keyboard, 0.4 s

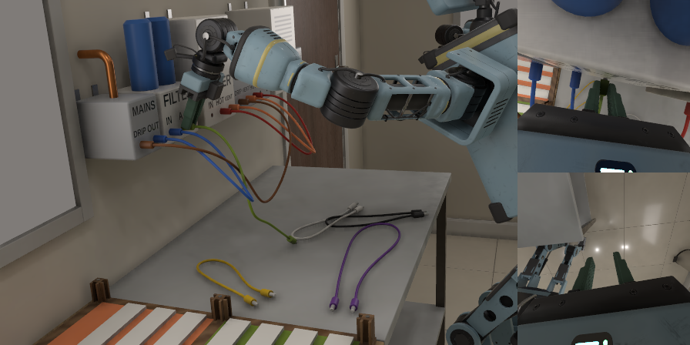R 607 383 2049, -1 100 -1, 28 1 96, 35. L -175 264 1356, -40 90 16, 39 0 92, 15. Base. Camera 613, -2 28 96, 100 7 0

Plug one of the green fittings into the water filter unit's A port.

L> a3 w1 x14
